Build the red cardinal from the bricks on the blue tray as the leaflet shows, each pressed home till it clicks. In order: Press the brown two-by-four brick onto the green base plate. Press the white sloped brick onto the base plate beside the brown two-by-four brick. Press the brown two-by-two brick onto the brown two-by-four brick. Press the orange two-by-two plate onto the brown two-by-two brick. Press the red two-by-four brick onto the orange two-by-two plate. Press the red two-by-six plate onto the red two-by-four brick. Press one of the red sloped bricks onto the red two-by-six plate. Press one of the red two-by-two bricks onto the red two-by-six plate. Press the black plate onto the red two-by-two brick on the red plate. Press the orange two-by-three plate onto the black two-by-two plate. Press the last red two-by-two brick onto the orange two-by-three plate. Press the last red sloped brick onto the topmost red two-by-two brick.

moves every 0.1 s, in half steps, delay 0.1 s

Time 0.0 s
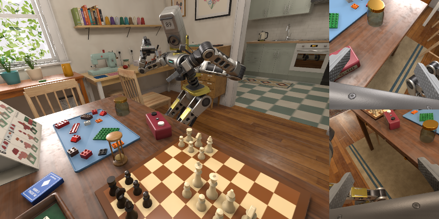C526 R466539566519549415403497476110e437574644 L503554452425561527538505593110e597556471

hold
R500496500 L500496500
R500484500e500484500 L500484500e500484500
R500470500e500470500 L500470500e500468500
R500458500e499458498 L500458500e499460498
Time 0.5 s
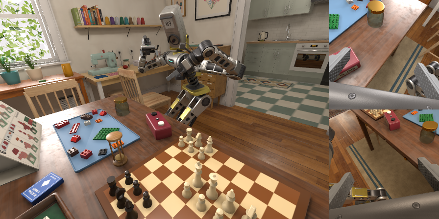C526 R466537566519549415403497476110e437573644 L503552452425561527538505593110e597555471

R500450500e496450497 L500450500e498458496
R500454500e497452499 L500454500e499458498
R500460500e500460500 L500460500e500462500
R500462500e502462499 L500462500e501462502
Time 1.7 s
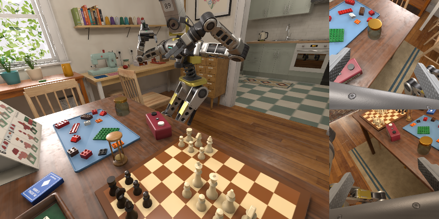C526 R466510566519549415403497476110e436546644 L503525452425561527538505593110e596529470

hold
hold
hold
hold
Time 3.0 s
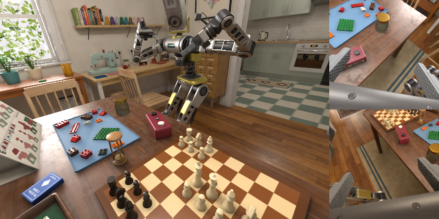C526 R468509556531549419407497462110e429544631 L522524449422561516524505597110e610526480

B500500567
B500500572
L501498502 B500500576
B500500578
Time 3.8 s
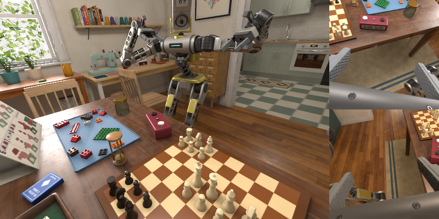C526 R484509529564549441434497425110e415544580 L579524456423561480478505597110e643526522

B500500573
B500500569
B500500564
B500500557
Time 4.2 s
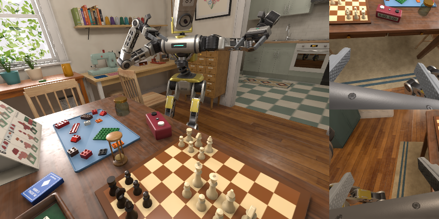C526 R495509519575549456452497412110e417544553 L604524469429561464457505590110e652526549

B500500550
R498500501 B500500541
B500500533
L497500499 B500500524
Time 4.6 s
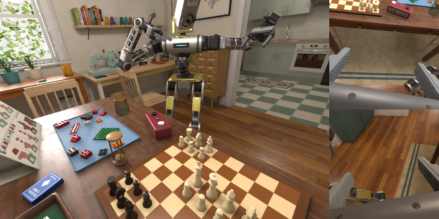C526 R504509514581549468465497406110e422544535 L619524481435561454445505583110e655526567

B500500514
B501500505
L499500498 B507500501
B517500500
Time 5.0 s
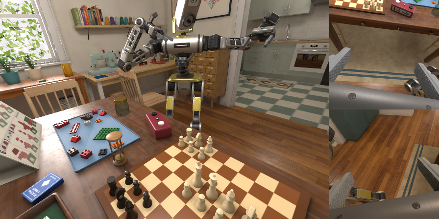C526 R506509513582549471468496405110e424544529 L622524483437561451442505581110e655526573

R498502496 B530500500
R498502496 B541500500
B549500500
B556500501
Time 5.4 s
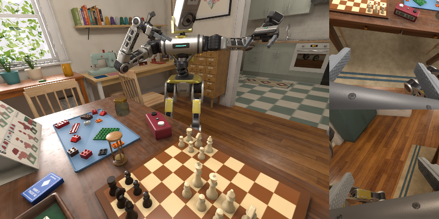C526 R502509499582549471468496405110e421544518 L618524469437561451442505581110e653526562

B561500501
B564500501
B564500500
B562500500
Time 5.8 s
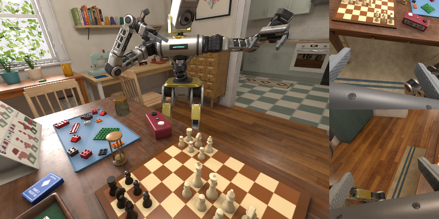C526 R496509472582549471469496405110e415544492 L612524443437561451441505581110e646526536

B558500501
B553500501
B545500500
B535500500
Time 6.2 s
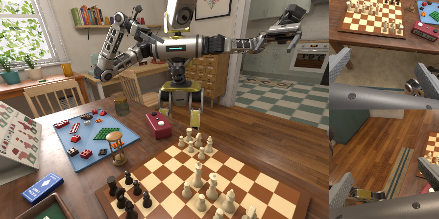C526 R490509448582549471469497405110e409544467 L606524418437561451441504581110e640526511

B524500500
B512500500
hold
hold
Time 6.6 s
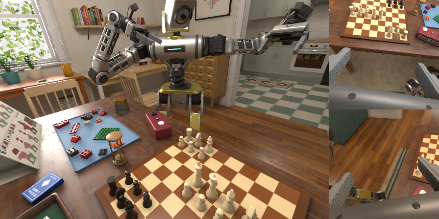C526 R488509439582549471469497405110e406544456 L604524410437561451441504581110e638526500

hold
hold
hold
hold
R483510502513508503460
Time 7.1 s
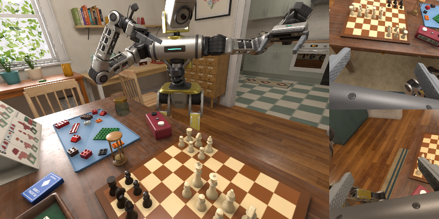C526 R488509440582549471469496405110e406544456 L604524410437561451441505581110e638526500

R464522504527514505460
R456528506531518505460
R459530507531518505471
R459530507532520506500
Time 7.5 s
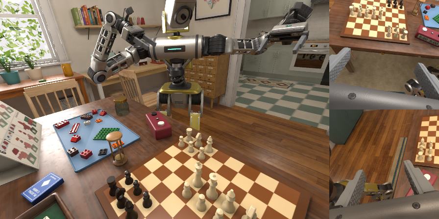C526 R481514440578557472459513410051e402544461 L604524410437561451441505581110e638526500

R458530505532520506500
R458532505530522507500
R458532505528522506500
R456532506528522506500
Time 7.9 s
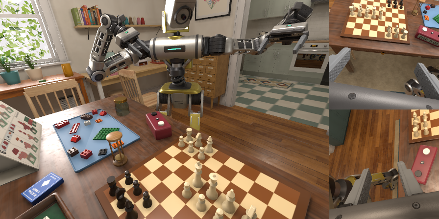C526 R472521442571566475444531423045e396544470 L604524410437561451441505581110e638526500

R456530506529524508500
R458530505529524508500
R459532507526524507500e475478562
R459532507526526507500e475474566
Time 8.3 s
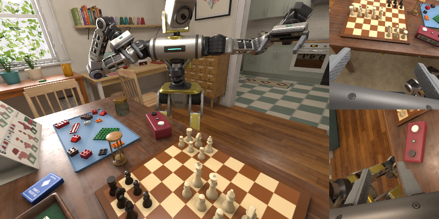C526 R462528443563575478430542442045e392543480 L604524410437561451441505581110e638526500

R456532506524528508500
R458532505524528508500
R458530505524528508500
R458530505522528509500
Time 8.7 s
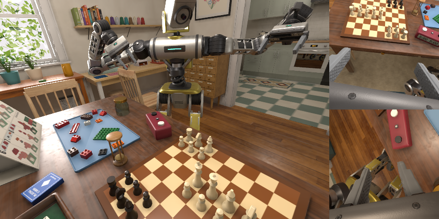C526 R453535445554582481418546467045e387539494 L604524410437561451441505581110e638526500

R456532506522528509500
R456532506521528510500
R458532505521528510500
R459532507521530510500
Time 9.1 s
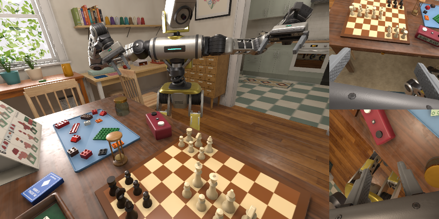C526 R443542446544588484410544493045e386534503 L604524410437561451441505581110e638526500

R457532508519532511500
R456530506517532512500
R458530505517530512500
R458532505517532512500
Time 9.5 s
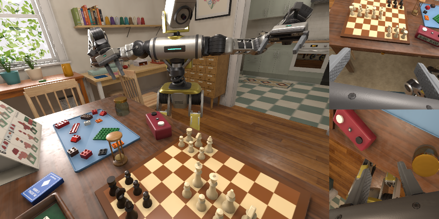C526 R434548447534593488409536521045e386530510 L604524410437561451441505581110e638526500

R457532508515532513500e503506512
R457532508514532511500e503508516
R458532505512532512500e503504512
R458532505512532512500e503502514
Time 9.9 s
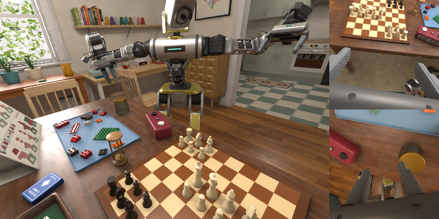C526 R424556449524597492415525546045e386532513 L604524410437561451441505581110e638526500

R456530506512534514500e503504514
R458532505512534514500e501500515
R458532505509534513500e503498510
R458530505509534513500e503508510
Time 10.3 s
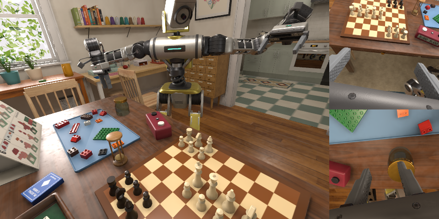C526 R415563450512599496428512568045e387533516 L604524410437561451441505581110e638526500

R459530507507532514500e504504507
R459532507507532514500e502496513
R459532507505534515500
R458532505503534516500
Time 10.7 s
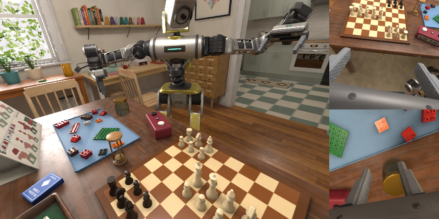C526 R406570451501600500447501585045e388533519 L604524410437561451441505581110e638526500

R456534506503534516500
R458532505503534516500
R458532505503534516500
R458532505502532517500
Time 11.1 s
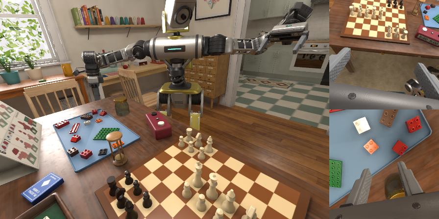C526 R396577452490599504472493596045e388535520 L604524410437561451441505581110e638526500

R458532505500532518500
R459532507499534516500
R458532505497534517500
R456534506497532517500
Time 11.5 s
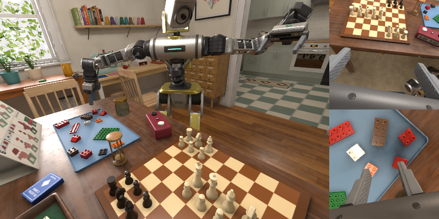C526 R387584454479597508498491600045e389536521 L604524410437561451441505581110e638526500

R458534505495532518500
R458534505496532520500
R460536504495530518500e496492493
R469538504494524514500e497492495
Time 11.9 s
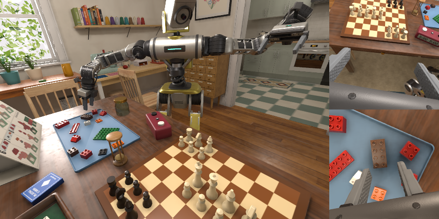C526 R377592455468594512523496597045e389536520 L604524410437561451441505581110e638526500

R478538504496516511500e498498496
R487524502498508505500e498498496
R497508499e499498498
Re500500500
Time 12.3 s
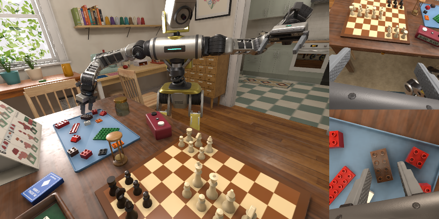C526 R373598456463592513534500594045e388535519 L604524410437561451441505581110e638526500

hold
R500500500
R495508498500498500500
R490518498
R487526497500496500500
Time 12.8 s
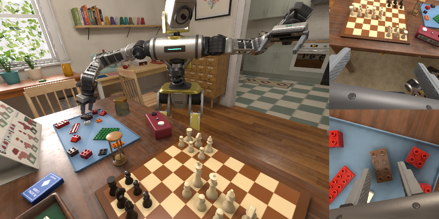C526 R373599455463592513533500594045e388535519 L604524410437561451441505581110e638526500

R489530496500496500500
R493528499
R497524499
hold
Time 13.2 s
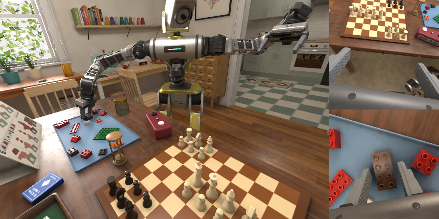C526 R371605455463592512531500595045e389538519 L604524410437561451441505581110e638526500

hold
R502500499
hold
hold
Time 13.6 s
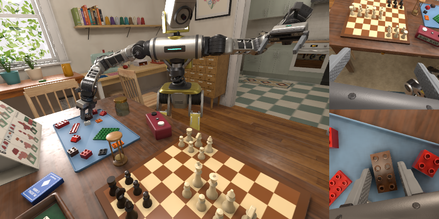C526 R371607455463592512531500595045e389539518 L604524410437561451441505581110e638526500

R500500500500500500460
R500500500500500500460
R500500500500500500460
hold
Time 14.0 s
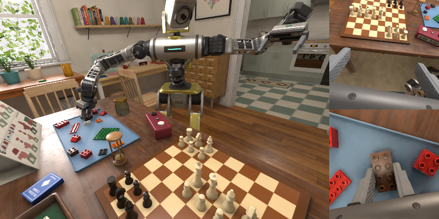C526 R371607455463592512531500595030e389540518 L604524410437561451441505581110e638526500

R500496500
R502474499500498500500
R505454496500494500500
R514454484500482500500
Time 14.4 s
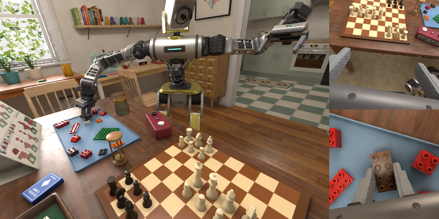C526 R371603455463592512530500595030e389538519 L604524410437561451441505581110e638526500

R527466473500470500500
R533478468500464500500
R534488465500462500500
R534496465500462500500
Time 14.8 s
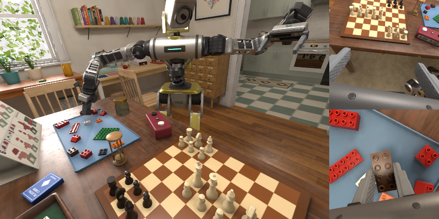C526 R377596449461592503508500600030e387532517 L604524410437561451441505581110e638526500

R534498465500464500500
R534498465500464500500
R534500465499462498500
R534502465499462498500
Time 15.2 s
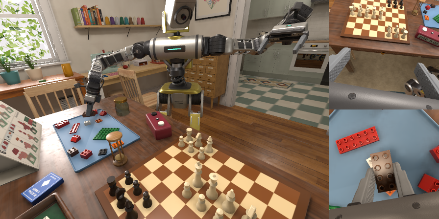C526 R384596441461592492479500598030e388537515 L604524410437561451441505581110e638526500

R532502466500464500500
R532502466500464500500
R534502465500464500500
R535502467500464500500
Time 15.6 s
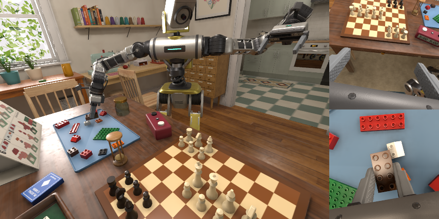C526 R392596434465592482453499588030e389542513 L604524410437561451441505581110e638526500

R533502468498464501500
R532502466497462499500
R534502465499462498500
R535504467500464500500
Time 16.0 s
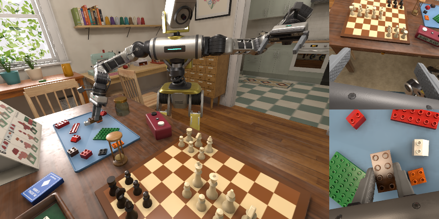C526 R399596426472592472430500571030e390546510 L604524410437561451441505581110e638526500

R535504467500464500500
R532504466500464500500
R532504466500464500500
R534504465500462500500
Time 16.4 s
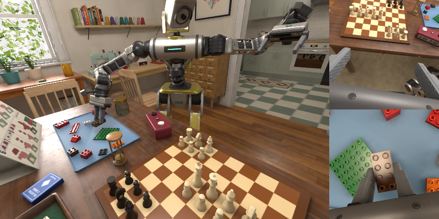C526 R407597419480592466413500549030e391551505 L604524410437561451441505581110e638526500

R534506465499462498500
R533506468499464498500
R532510469500466500500
R527520473500472500500
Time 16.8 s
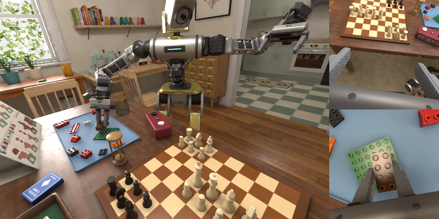C526 R414599411491592462403500523030e393554500 L604524410437561451441505581110e638526500

R518526482500480500500
R510518493
hold
hold
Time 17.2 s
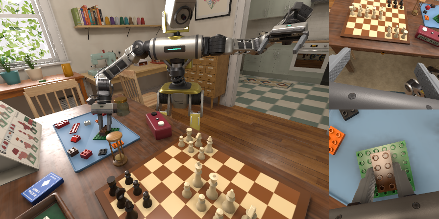C526 R417603408496592461401500511030e395557497 L604524410437561451441505581110e638526500

R500500500
hold
R501502502500498500500
R502502504
R502502504
R500504500
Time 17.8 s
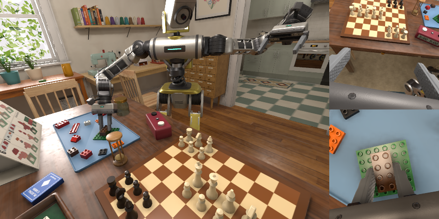C526 R418603409496592461401500510030e395557497 L604524410437561451441505581110e638526500

R500506500
R500508500
R500512500
R500518500
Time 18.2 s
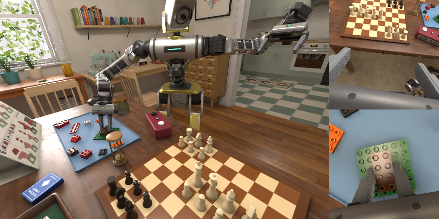C526 R418604409496592461401500510030e395558498 L604524410437561451441505581110e638526500

R501532502502500499500
R501544502506500499500
R501540502
R499538503
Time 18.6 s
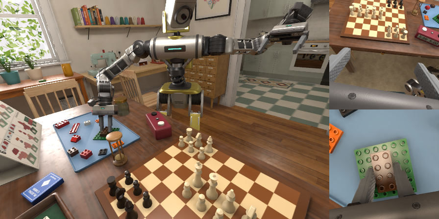C526 R418605409495592460401500510030e395558498 L605524411437561451441505581110e638526500

R501524502504500498500
R501510502
R501506502
hold
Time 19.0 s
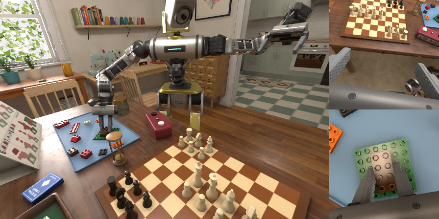C526 R418605409495592460401499510030e395558498 L605525410437561451441505581110e638526500

hold
R500506500502500499516
hold
hold
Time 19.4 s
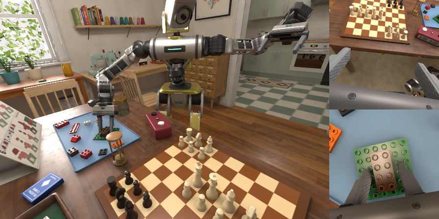C526 R418606409495592461401499510046e395558498 L604524410437561451441505581110e638526500

hold
R500498500
R500476500
R495452503500496500500
R469450524500484500500
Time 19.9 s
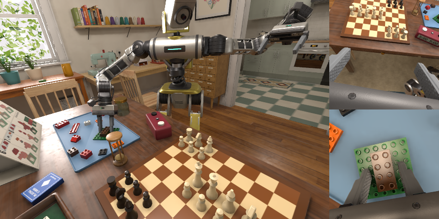C526 R418604409496592461401500510046e395557498 L604524410437561451441505581110e638526500

R440464545500472500500
R426482559502466499500
R421496561502464499500
R421502561499462498500
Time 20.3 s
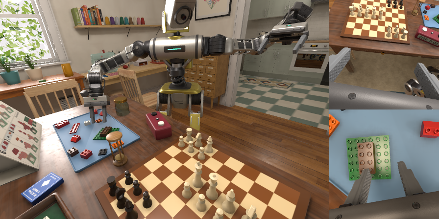C526 R407596417503592462400500492046e388541508 L604524410437561451441505581110e638526500

R422504559499460498500
R421506557500462500500
R424510555498466501500
R442520542498474501500
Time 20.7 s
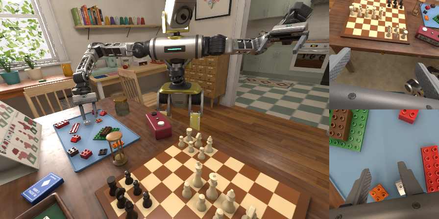C526 R389597431514592464407500464046e386515515 L604524410437561451441505581110e638526500

R466526526500482500500
R488520512
hold
hold
